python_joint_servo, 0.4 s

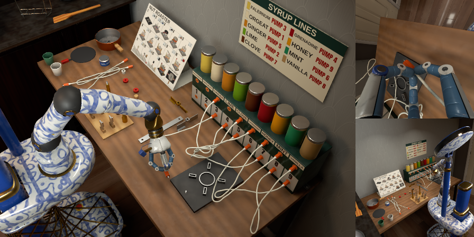R joints 66 28 46 112 114 -63 120, 388 -346 123, -14 -56 -82, 20 79 -57, 2, tips 0 -9 129, 9 2 133, -10 2 133. Torso joints 513. Base. Camera -15 -992 1324, 38 53 -76, 81 -59 0
arm.servo_j([1.156, 0.495, 0.796, 1.946, 1.991, -1.092, 2.094])
arm.gripper.move(0.002)
arm.move_thumb(0.000, -0.009, 0.129)
arm.move_index(0.009, 0.002, 0.133)
arm.move_middle(-0.010, 0.002, 0.133)
torso.move(0.513)
base.move(0.000, 0.000, 0.000)

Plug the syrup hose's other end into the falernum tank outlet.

arm.servo_j([1.240, 0.337, 0.970, 2.016, 2.045, -0.957, 1.788])
arm.gripper.move(0.001)
arm.move_thumb(0.000, -0.002, 0.125)
arm.move_index(-0.011, -0.006, 0.117)
arm.move_middle(0.009, -0.005, 0.117)
torso.move(0.512)
